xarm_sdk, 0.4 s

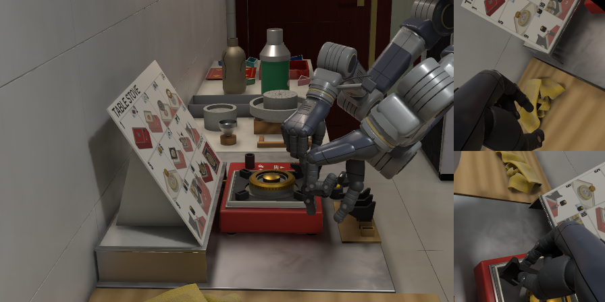R 433 242 145, 2 4 -100, 65 76 4, 0, tips 15 38 124, 18 55 126, 6 45 63, -10 42 56, -22 42 51. L 419 581 202, 18 19 -96, -91 39 -9, 15, tips 15 -25 124, 15 -68 126, 7 -43 74, -10 -40 66, -21 -39 60. Base. Camera 486 1432 605, 9 -94 -34, -100 -8 -3
right.set_servo_cartesian([432.9, 242.5, 144.8, 177.6, -0.9, 139.2])
right.set_gripper_position(0)
right.move_thumb(15.1, 38.3, 124.1)
right.move_index(18.3, 55.3, 125.8)
right.move_middle(6.1, 45.2, 62.8)
right.move_ring(-9.9, 41.9, 56.0)
right.move_little(-21.9, 41.8, 50.6)
left.set_servo_cartesian([418.6, 580.8, 202.3, -174.5, 14.4, -112.0])
left.set_gripper_position(135)
left.move_thumb(15.0, -25.5, 124.0)
left.move_index(14.8, -68.5, 125.8)
left.move_middle(6.6, -43.1, 74.0)
left.move_ring(-9.6, -40.3, 65.9)
left.move_little(-21.3, -38.6, 59.8)
base.move(0.0, 0.0, 0.0)

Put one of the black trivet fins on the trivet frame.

right.set_servo_cartesian([451.7, 235.4, 136.0, 177.4, -0.6, 132.8])
right.move_thumb(19.3, 55.3, 118.0)
right.move_index(19.0, 39.0, 118.9)
right.move_middle(6.1, 44.8, 62.8)
right.move_ring(-10.0, 41.8, 56.2)
right.move_little(-21.4, 41.4, 50.7)
left.set_servo_cartesian([418.6, 580.6, 202.4, -174.5, 14.4, -112.0])
left.set_gripper_position(138)
left.move_thumb(14.9, -24.6, 124.0)
left.move_index(14.6, -68.1, 125.8)
left.move_middle(6.5, -43.2, 74.2)
left.move_ring(-9.6, -40.3, 65.1)
left.move_little(-21.1, -38.6, 59.8)
base.move(0.0, 0.2, 0.0)
